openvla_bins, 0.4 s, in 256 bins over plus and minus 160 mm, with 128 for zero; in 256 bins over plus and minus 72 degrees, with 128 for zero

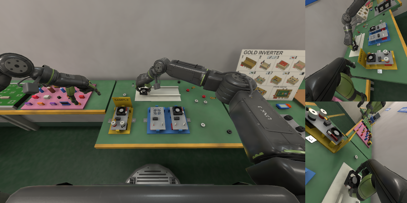R -57 -70 649, 1 46 89, -100 -6 5, 29, tips 15 15 124, 15 75 125, 6 44 64, -9 41 57, -22 42 52. L -302 -18 476, 0 64 77, -82 45 -37, 59, tips 15 4 124, 15 -97 125, 7 -44 74, -10 -40 66, -21 -39 59. Base. Head 0 50. Camera 501, 0 -64 -77

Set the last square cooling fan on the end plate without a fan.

164 174 75 128 125 125 39 128 128 128 128 128 128 128 129 128 128 130 127 128 128 128 128 128 128 128 128 128 158 128 128 128 128 128 128 128 128 128 128 128 128 128 128 128 128 128 128 128 128
